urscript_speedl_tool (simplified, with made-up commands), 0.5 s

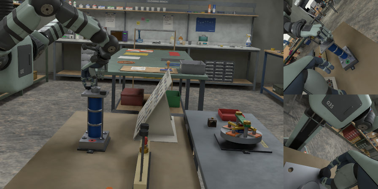R -206 264 1358, 0 100 -1, -80 0 60, 10, tips 11 24 104, 14 56 105, 5 37 57, -8 34 51. L -181 251 1540, 0 100 0, -21 0 98, 52, tips 12 -7 105, 20 -71 105, 5 -71 105, -9 -34 55. Base. Camera 502, 1 21 98, 100 -4 0

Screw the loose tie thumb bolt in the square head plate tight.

right: speedl(in_tool([0.001, 0.001, 0.002, 0.00, 0.01, 1.88]), a=5)
right: rq_move(255)
right: set_thumb([0.003, 0.002, 0.000])
right: set_index([0.000, 0.000, 0.000])
right: set_middle([0.000, 0.002, -0.006])
right: set_ring([0.000, 0.002, -0.005])
left: speedl(in_tool([0.001, -0.001, 0.000, 0.00, 0.00, 0.00]), a=5)
left: rq_move(91)
left: set_thumb([0.000, 0.000, 0.000])
left: set_index([0.000, 0.000, 0.000])
left: set_middle([0.000, 0.000, 0.000])
left: set_ring([0.000, 0.000, 0.000])
set_base([0.000, 0.000, 0.000])
